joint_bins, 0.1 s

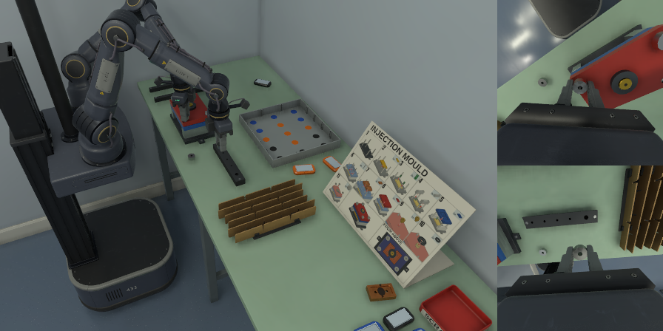R joints -24 26 -54 99 3 56 -27, 428 -365 160, 0 0 -100, 0 -100 0, 25. L joints -14 58 44 94 -54 70 -135, 385 -93 116, 0 0 -100, 59 81 0, 27. Torso joints 503. Base. Camera 66 -1402 1058, 30 68 -67, 91 -41 0

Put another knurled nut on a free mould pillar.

128 128 128 128 128 128 128 0 128 128 128 128 128 128 128 85 128 128 128 128
